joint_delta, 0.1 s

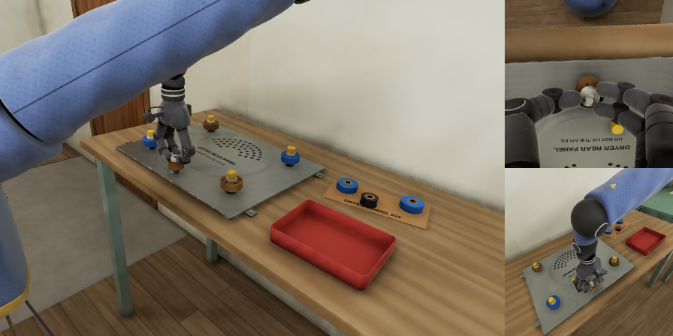R joints 120 19 -107 123 -69 20 103, 577 29 37, 1 1 -100, -1 100 1, 16, tips 0 -21 157, 15 18 159, -15 17 159. Torso joints 514. Base. Camera 140 -768 466, 60 66 -45, 76 -65 6

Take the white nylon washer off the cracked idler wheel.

R500500500501500499500485t500507498i500493498m500494498 B500500500
